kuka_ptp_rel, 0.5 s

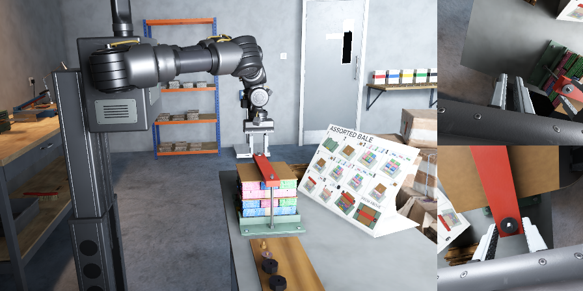R joints 95 -19 -113 67 -69 14 87, 495 103 196, 0 0 -100, -100 -1 0, 42. L joints 100 38 -103 111 -80 4 -7, 493 266 261, 0 0 -100, 19 -98 1, 13. Torso joints 910. Base. Camera 308 -1192 583, 3 96 -27, 100 -4 -3

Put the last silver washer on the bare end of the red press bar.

R: PTP_REL {A1 2.67, A2 16.22, A3 3.41, A4 22.24, A5 -1.45, A6 -5.58, A7 4.55}
L: PTP_REL {A1 -0.02, A2 0.08, A3 -0.01, A4 -0.08, A5 0.03, A6 0.01, A7 -0.16}
